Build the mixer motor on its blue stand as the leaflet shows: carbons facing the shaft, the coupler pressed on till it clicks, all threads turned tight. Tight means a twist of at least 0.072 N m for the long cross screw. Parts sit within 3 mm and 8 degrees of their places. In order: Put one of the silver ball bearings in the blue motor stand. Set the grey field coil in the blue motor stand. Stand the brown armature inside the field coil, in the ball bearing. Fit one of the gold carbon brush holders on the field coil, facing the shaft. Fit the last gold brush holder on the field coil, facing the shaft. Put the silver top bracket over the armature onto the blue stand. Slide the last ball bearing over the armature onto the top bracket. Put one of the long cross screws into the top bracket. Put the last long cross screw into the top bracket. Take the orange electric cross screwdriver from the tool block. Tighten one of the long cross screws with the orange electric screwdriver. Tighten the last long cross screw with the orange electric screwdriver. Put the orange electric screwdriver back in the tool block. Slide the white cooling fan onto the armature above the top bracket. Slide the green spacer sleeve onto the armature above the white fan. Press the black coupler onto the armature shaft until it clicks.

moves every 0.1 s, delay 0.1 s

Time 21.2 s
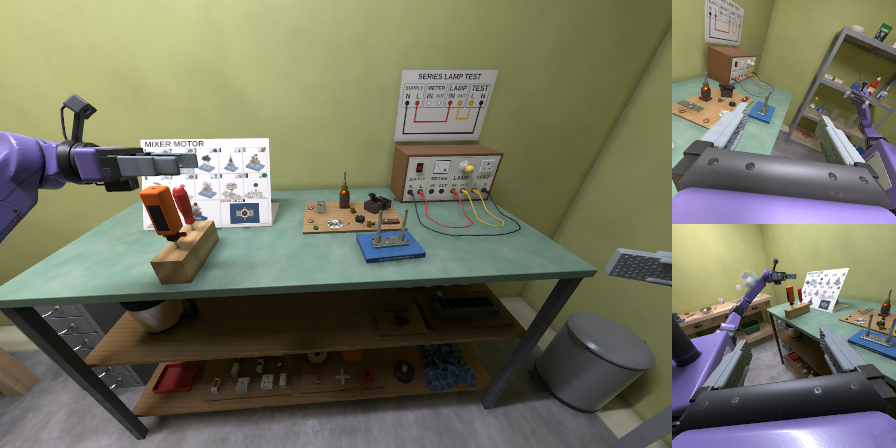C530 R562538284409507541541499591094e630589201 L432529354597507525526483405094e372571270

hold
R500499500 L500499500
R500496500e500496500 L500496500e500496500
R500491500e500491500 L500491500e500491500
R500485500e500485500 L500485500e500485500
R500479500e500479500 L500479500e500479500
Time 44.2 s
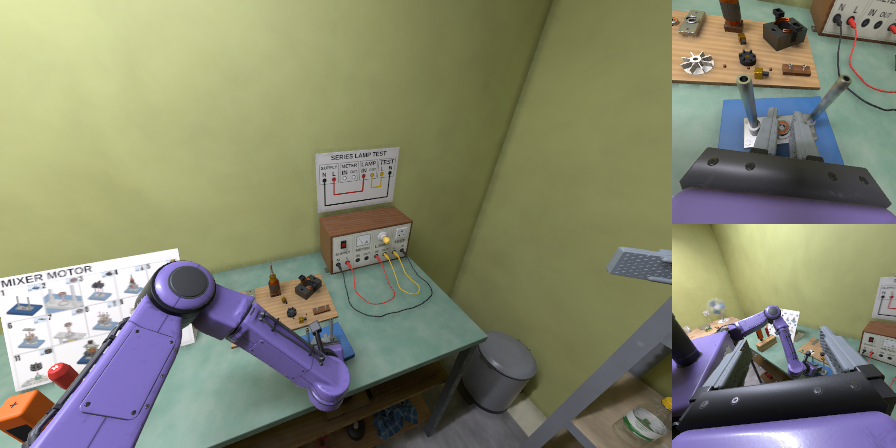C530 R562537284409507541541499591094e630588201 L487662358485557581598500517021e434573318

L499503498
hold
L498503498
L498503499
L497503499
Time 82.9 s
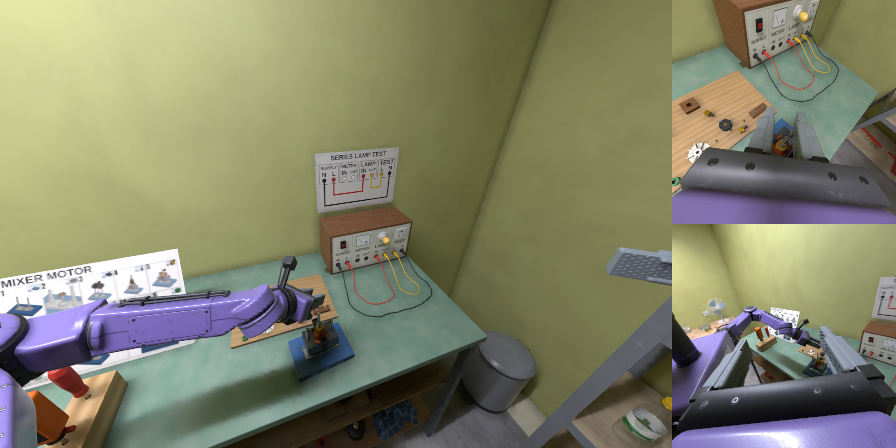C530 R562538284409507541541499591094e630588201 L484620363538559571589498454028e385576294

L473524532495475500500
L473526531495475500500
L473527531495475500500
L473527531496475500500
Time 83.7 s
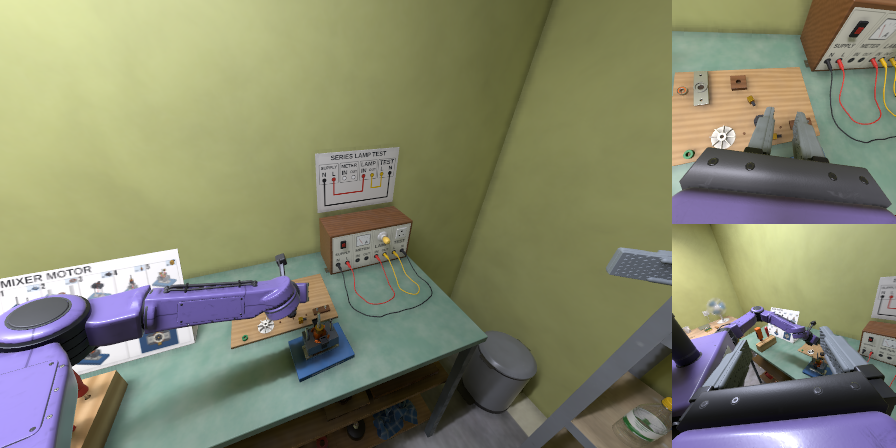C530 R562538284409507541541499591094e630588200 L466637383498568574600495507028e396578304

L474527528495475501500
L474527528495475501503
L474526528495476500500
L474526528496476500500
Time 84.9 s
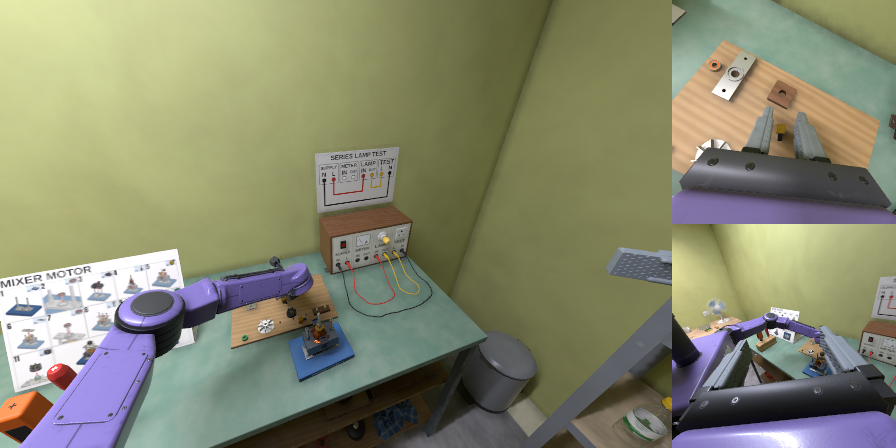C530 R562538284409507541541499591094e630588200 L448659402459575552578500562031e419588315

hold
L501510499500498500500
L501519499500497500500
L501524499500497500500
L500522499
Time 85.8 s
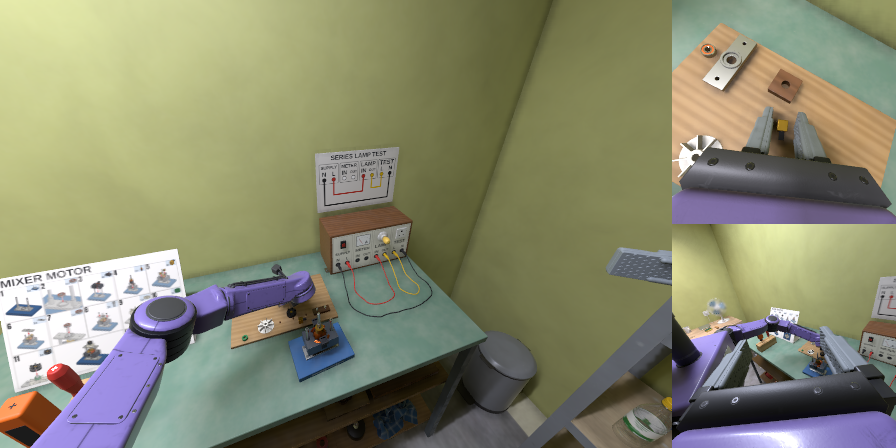C530 R562538284409507541541499591094e630588200 L449667402458575550576500564031e422592315

hold
hold
hold
hold
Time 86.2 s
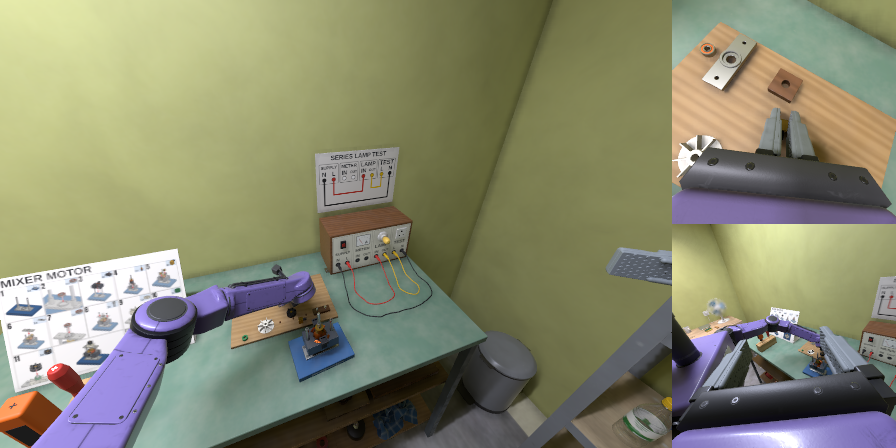C530 R562538284409507541541499591094e630588200 L449667402458575550576500564013e422592315

hold
L500488500
L500475500e492490499
L502459498
L505449494500501500500
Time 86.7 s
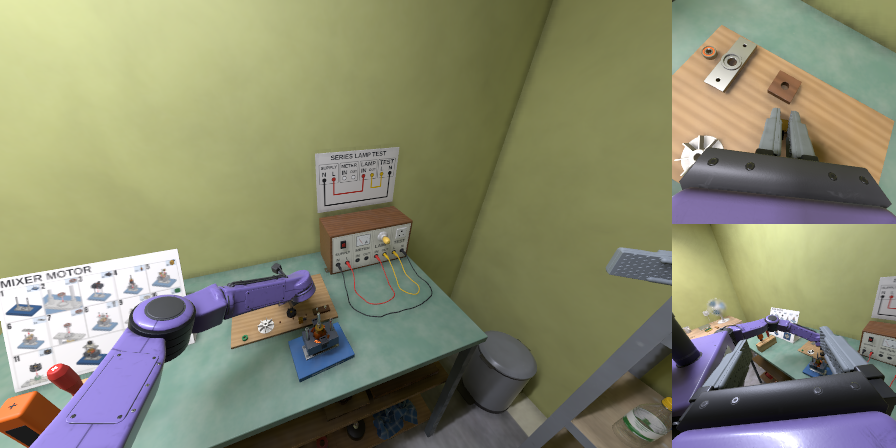C530 R562538284409507541541499591094e630588200 L449663402458575551577500564013e420589315

L513446485500504500500
L521447476499506500500
L530454466499508500500
L536461460499509501500
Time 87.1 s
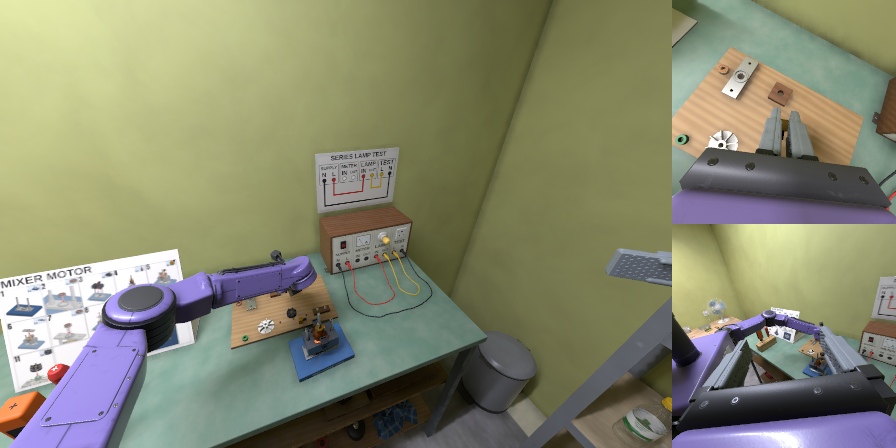C530 R562538284409507540541499591094e630589200 L453646397460575553579499561013e415580314

L540472455500509501500
L543482452500510501500
L544491449500510500500
L545497448499510500500
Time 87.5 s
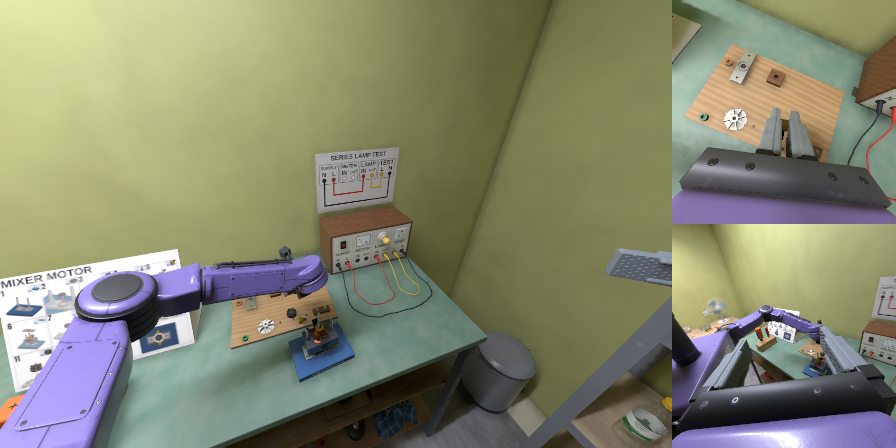C530 R562538284409507540541499591094e630589200 L466637384466575557585500552013e414574313

L543501450499509500500
L540505454499508500500
L529512467499506500500
L518518480
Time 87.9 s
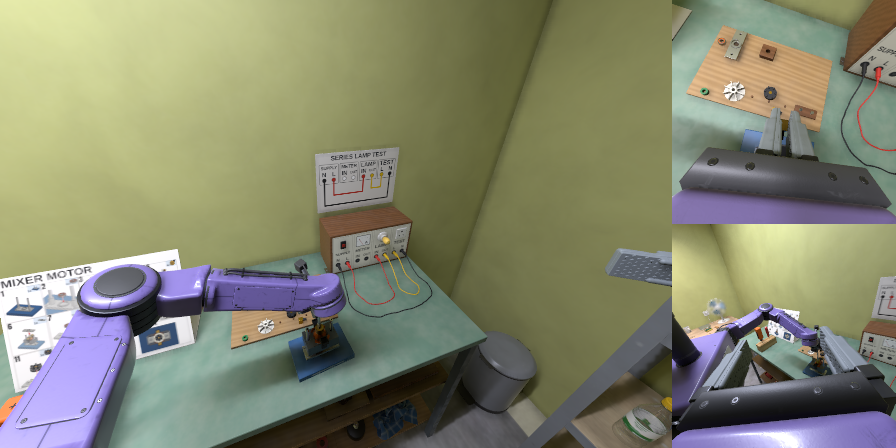C530 R562538284409507540541499591094e630589200 L479637368471575560590500543013e418572314

L508516491
hold
hold
hold
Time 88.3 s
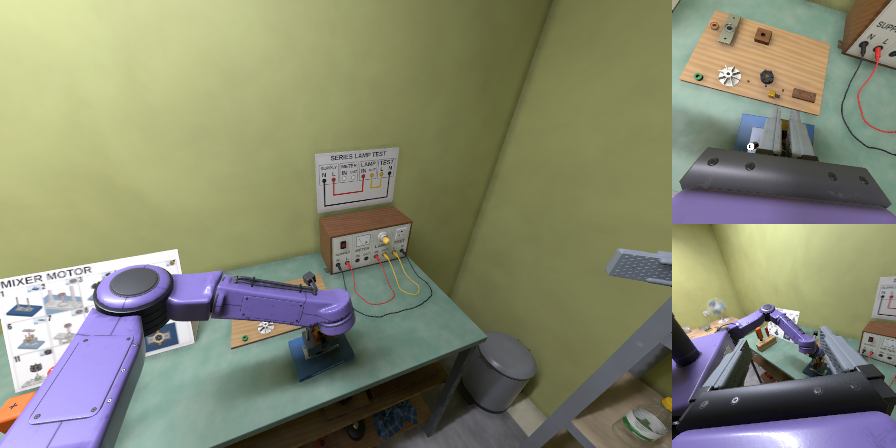C530 R562538284409507541541499591094e630589200 L482642365473575560591500541013e420574315

hold
L500500500
L500502500
L499504500
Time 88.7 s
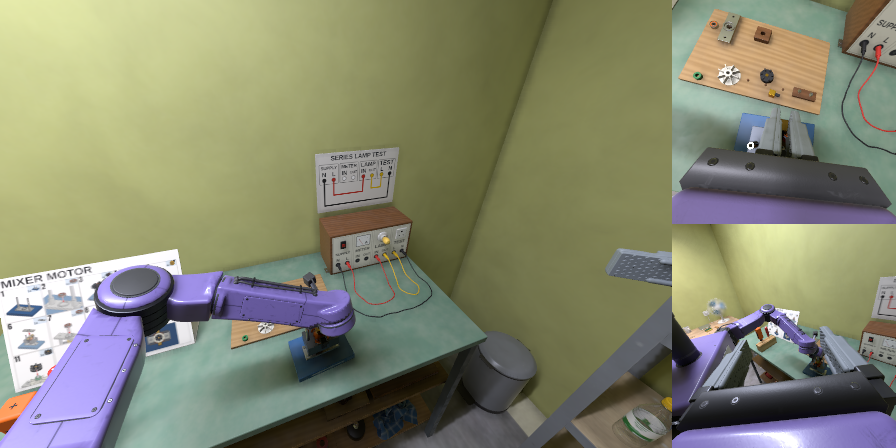C530 R562538284409507541541499591094e630589200 L482642365473576560591500541013e420574315

L499506500501500500500
L499507500
L500508500
L500508500
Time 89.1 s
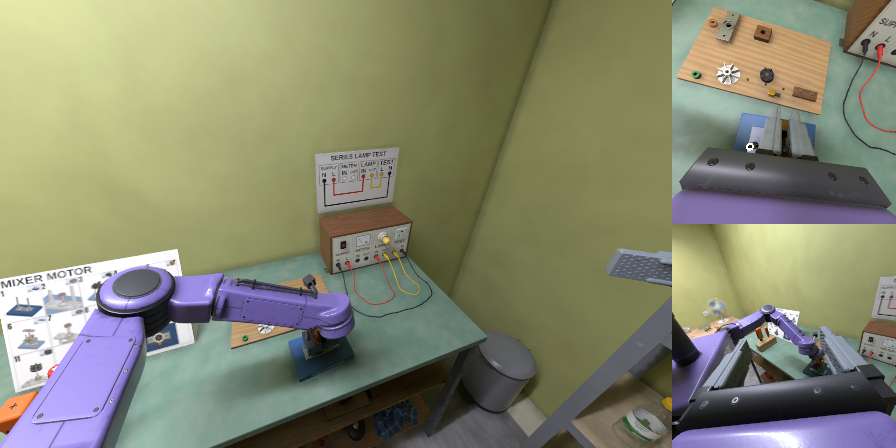C530 R562538284409507541541499591094e630589200 L482644365473575560591500541013e420575315

L500508500
L500508500
L500506500
hold
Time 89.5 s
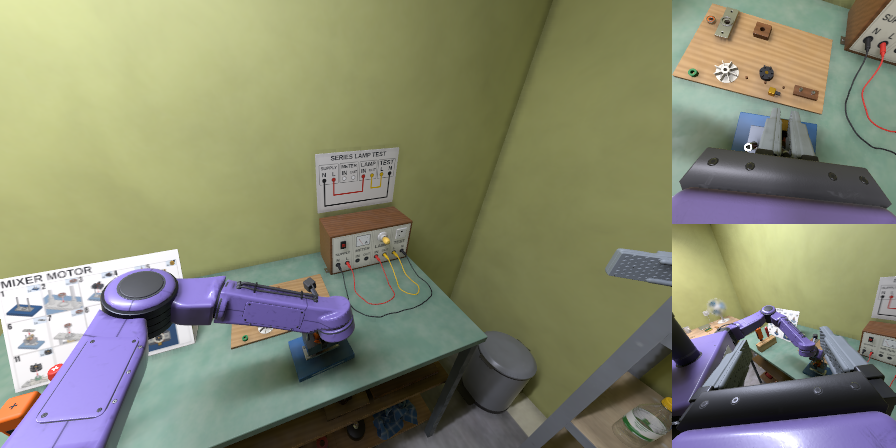C530 R562538284409507541541499591094e630589200 L482646365473575561591500541013e420576315

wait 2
L500502499
L500501499499500500511
L500500499
hold
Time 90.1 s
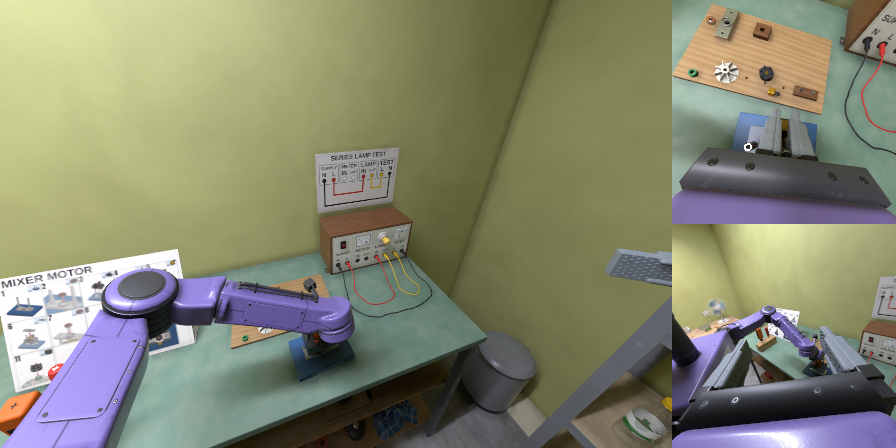C530 R562538284409507541541499591094e630589200 L482646365473575561591500541024e420576315

hold
L500499500
hold
hold
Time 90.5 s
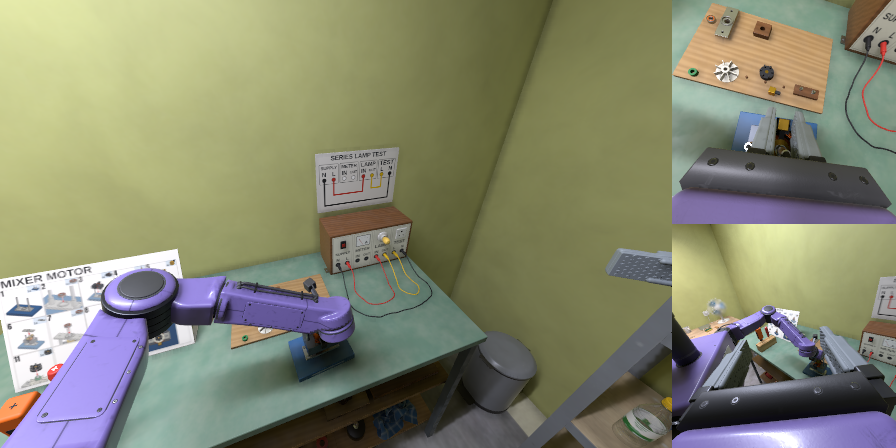C530 R562538284409507541541499591094e630589200 L482646365473575560591500541024e420576315

L499489501500501500500
L499479502500504500500
L497474505500510500500
L494478508501516500500
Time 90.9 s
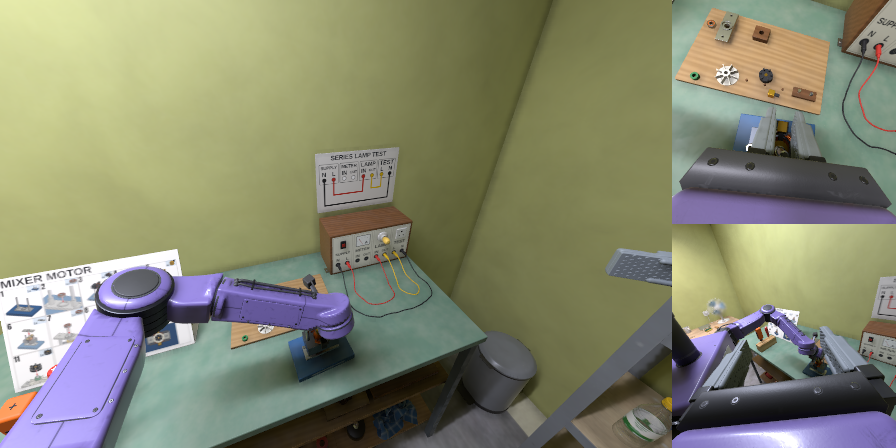C530 R562538284409507541541499591094e630589200 L482641365475575561592500538024e418573314

L492483512501521500500
L491487513501524500503
L490489514502525500500
L490490514502525500506
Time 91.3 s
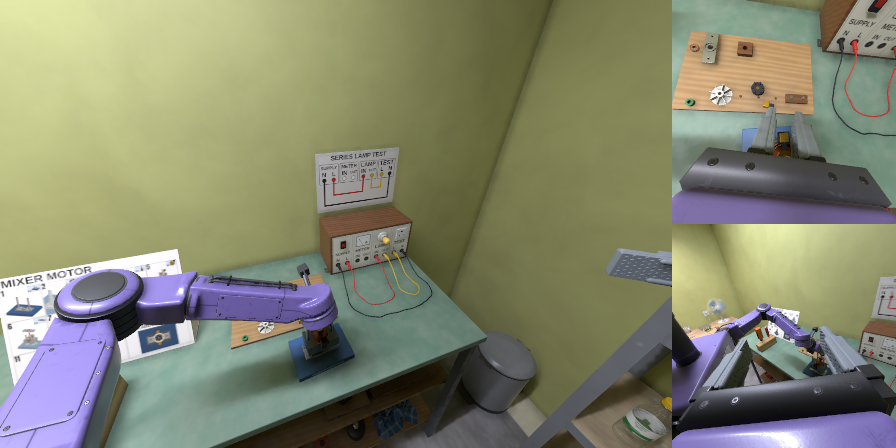C530 R562538284409507541541499591094e630589200 L480636369490574566599500515027e407573310

L490492514502525500500
L490494514502525500500
L490497514502525500500
L490500514502525499500e472513480
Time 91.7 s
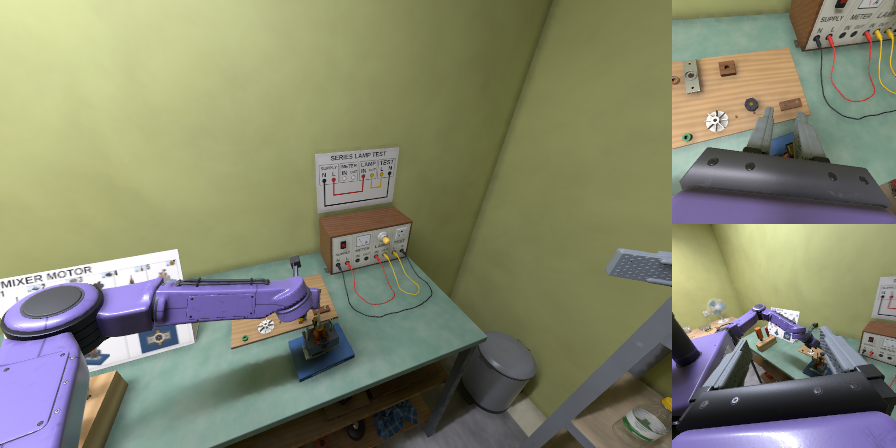C530 R562538284409507541541499591094e630589200 L476634374509573568599500487030e397575304

L491504513502525499500
L492507511502525499503
L493511508502526499500
L495514506501526498500
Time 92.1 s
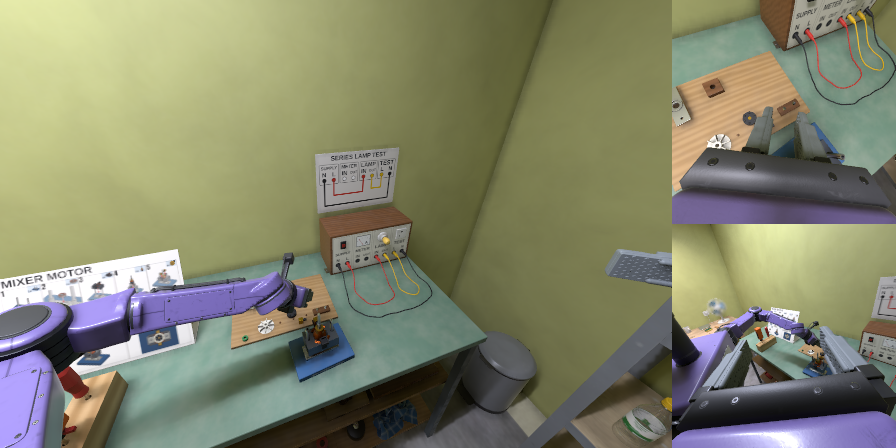C530 R562538284409507541541499591094e630589200 L474636377528572564592500460033e390579298

L496517505501525498500
L497519504501525498500
L497520503501525498500
L497519503501525498500
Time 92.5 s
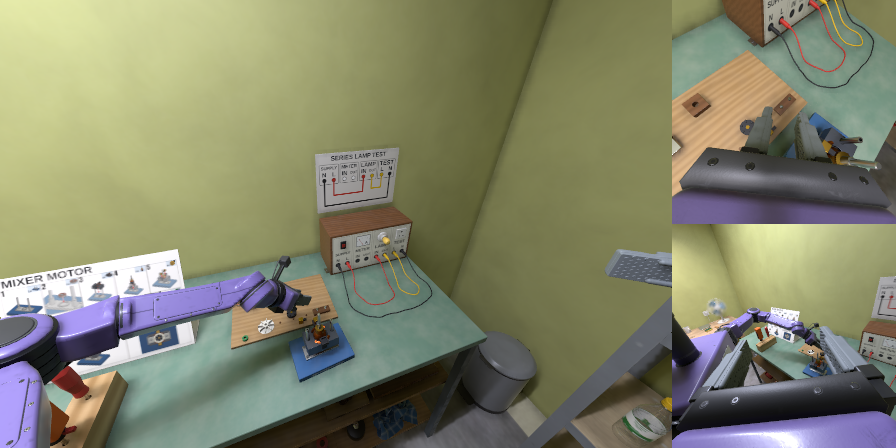C530 R562538284409507541541499591094e630589200 L473642379546571554577499436033e387581296

L497519503502525499500
L497519503502525499500
L497520502502525498500
L497520502501526498500
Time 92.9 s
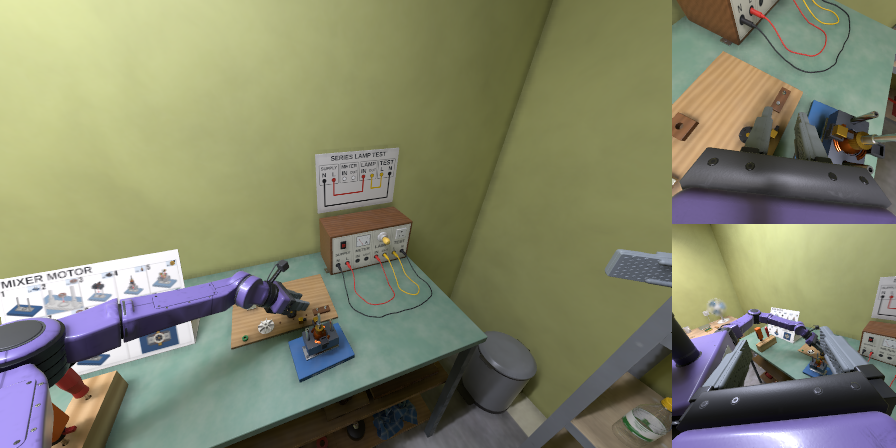C530 R562538284409507541541499591094e630589200 L472648380559570541557500418033e388584296

L497520501501526498500
L498519501502525498500
L498521501502520498500
L499521500502514498500
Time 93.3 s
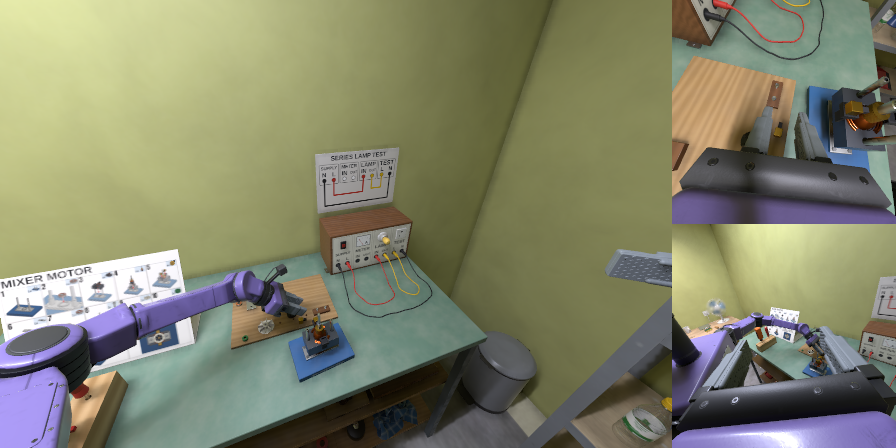C530 R562538284409507541541499591094e630589200 L471655380569568524533500406033e391591299

L499517500
hold
L500504499500501500500
hold
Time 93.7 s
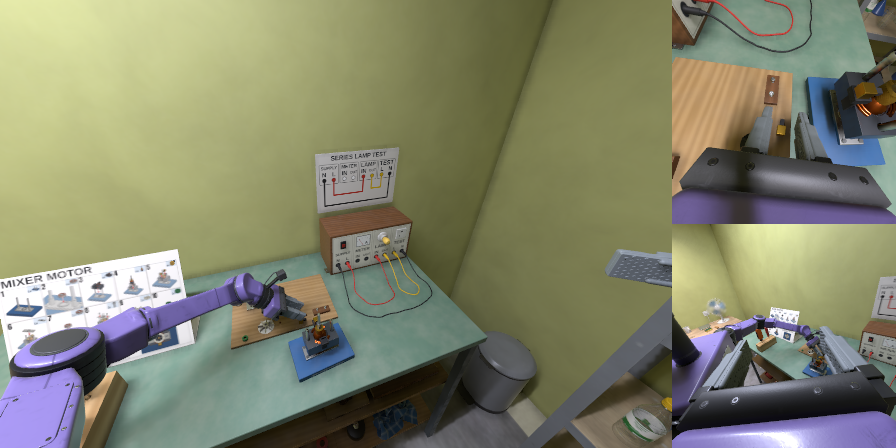C530 R562538284409507541541499591094e630589200 L471659380572567520527500404033e393593300

L500500500
hold
L500505500
L500515500
L500522500
L500522500
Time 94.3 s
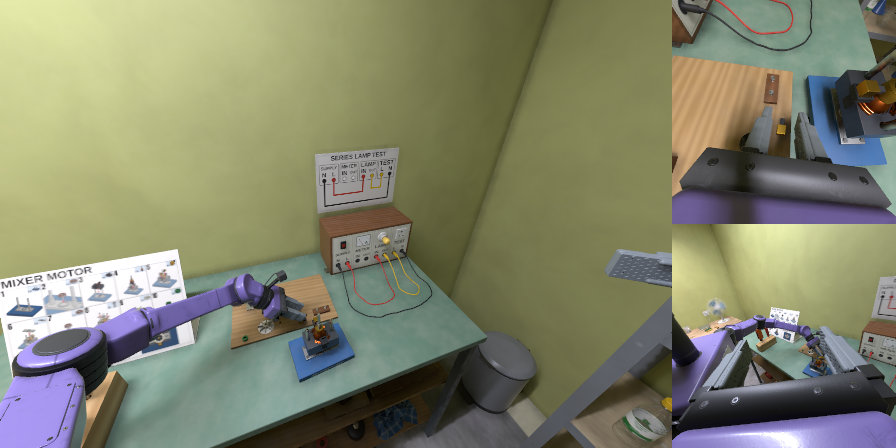C530 R562538284409507541541499591094e630589200 L471662380571567520527500404033e394595301

L500517500
hold
hold
L500501500
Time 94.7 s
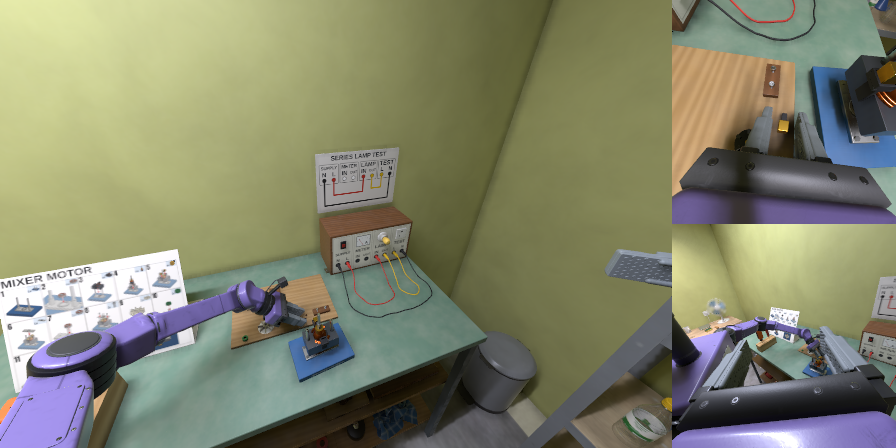C530 R562538284409507541541499591094e630589200 L471667380571567520527500404033e395597301

L500501500500499500467
hold
hold
hold
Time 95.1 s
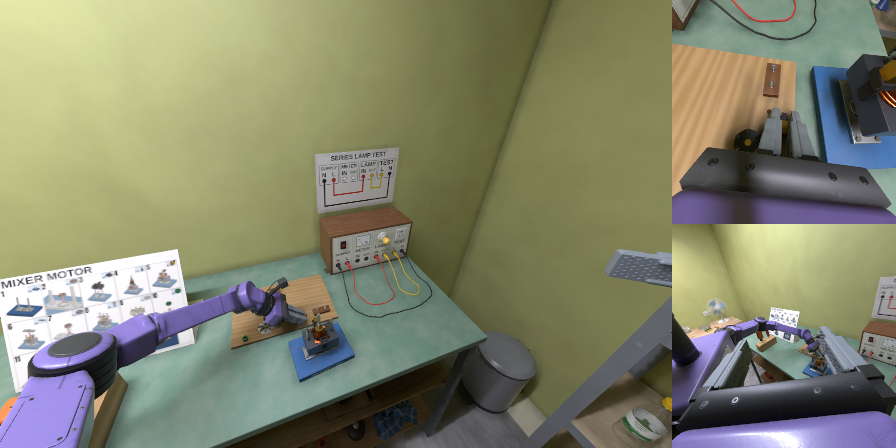C530 R562538284409507541541499591094e630589200 L471667380571567520527500404013e395597301

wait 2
L500491500
L501482499500498500500
L503472497500493501500
L506469493500487501500
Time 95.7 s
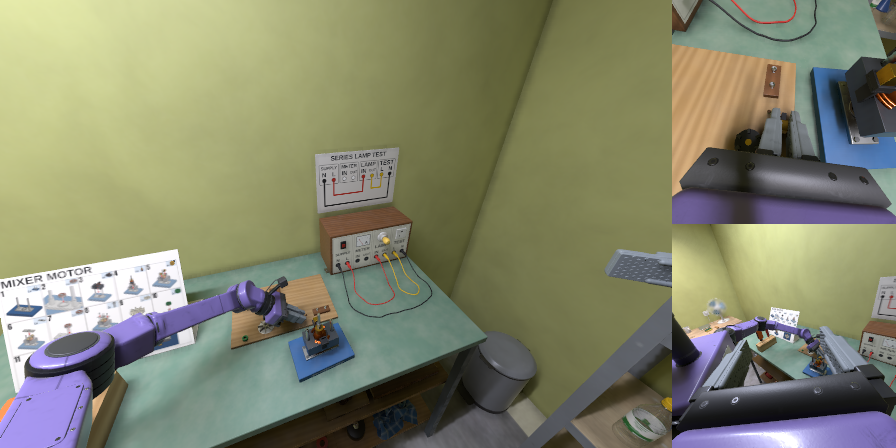C530 R562538284409507541541499591094e630589200 L471664380571567521529500404013e393595300

L508466491500481500500
L510465488500478500500
L511464487500476499500
L512464486500476499500e489471490
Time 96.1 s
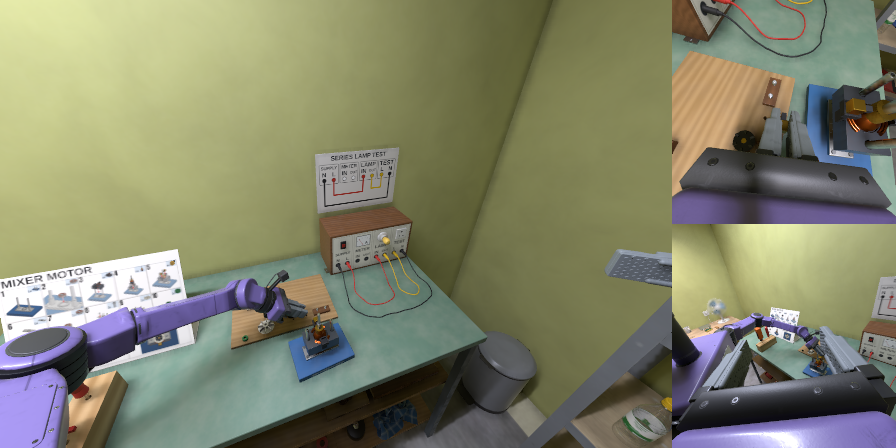C530 R562538284409507540541499591094e630589200 L473654377564568535547501412013e388586296

L512464486499476499500e491477491
L512464486499475499500
L510464487500475499500
L510464488501474499500
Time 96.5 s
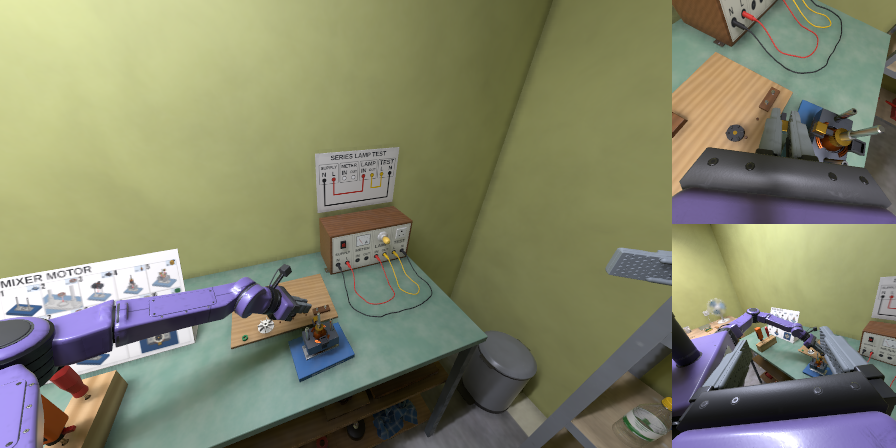C530 R562538284409507540541499591094e630588200 L477642372553568550568500427013e385579294

L509464488501474499500
L509465488501474500500
L509467487501474500500
L509469486500474500500
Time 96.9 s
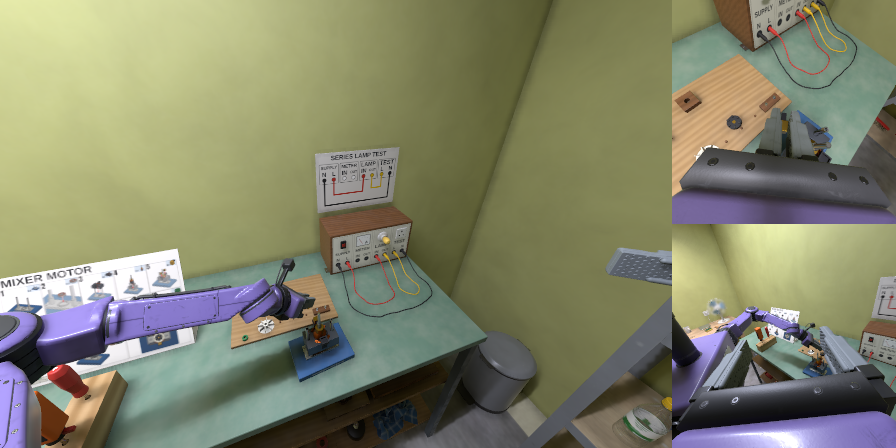C530 R562538284409507540541499591094e630588200 L480631368538568563586500449013e387576295

L509471486500475500500
L508473485500475500500
L508478484500475500500
L508482483500474501500
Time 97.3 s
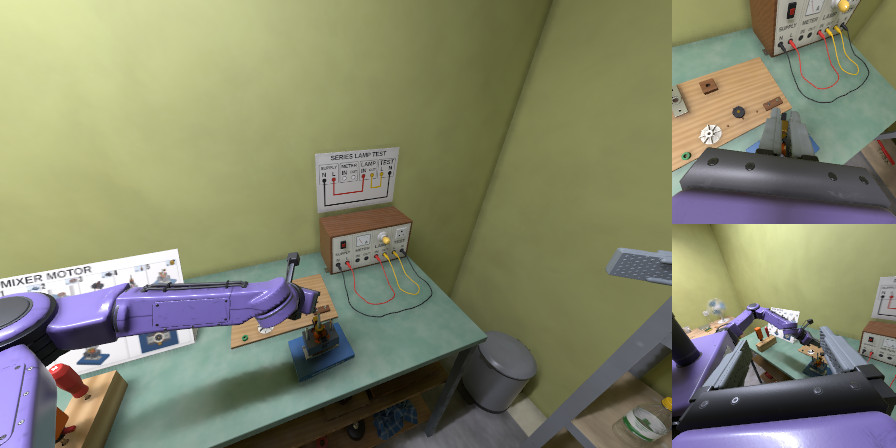C530 R562538284409507541541499591094e630588200 L483622364520567571597499474013e394570300

L508489484500474501500
L508496483500474501500
L508504483500475501500
L508511483500475500500
